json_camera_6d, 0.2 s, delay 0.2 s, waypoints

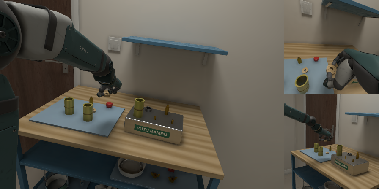R -157 4 730, -46 64 62, 68 -20 70, 15, tips 17 25 107, 17 67 108, 6 45 63. Camera 458, 12 -92 -37
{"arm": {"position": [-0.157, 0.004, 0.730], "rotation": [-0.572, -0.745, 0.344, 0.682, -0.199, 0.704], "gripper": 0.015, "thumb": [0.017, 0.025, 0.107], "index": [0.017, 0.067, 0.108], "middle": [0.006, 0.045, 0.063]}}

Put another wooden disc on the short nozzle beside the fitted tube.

{"arm": {"position": [-0.056, 0.017, 0.703], "rotation": [-0.458, -0.769, 0.446, 0.798, -0.135, 0.587], "gripper": 0.001, "thumb": [0.017, 0.032, 0.104], "index": [0.019, 0.059, 0.104], "middle": [0.006, 0.045, 0.063]}}
